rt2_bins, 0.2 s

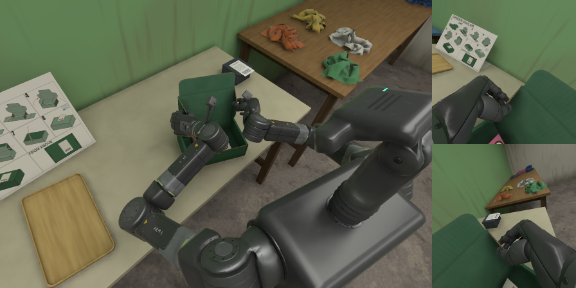R 542 -138 975, 83 19 -53, 23 -97 1, 2, tips 19 40 123, 22 59 128, 4 55 127, -12 47 120, -28 49 109. L 572 68 975, 74 -41 -53, -50 -87 -1, 2, tips 18 -38 124, 20 -57 127, 4 -53 126, -12 -46 121, -28 -49 109. Base. Camera -15 330 1644, 49 -36 -79, -48 -87 10

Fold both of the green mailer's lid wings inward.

0 128 119 128 128 128 151 255 129 118 132 130 141 132 128 134 131 128 128 128 128 128 128 131 137 128 128 129 105 255 131 139 132 128 117 132 128 123 131 128 128 128 128 127 128 128 128 128
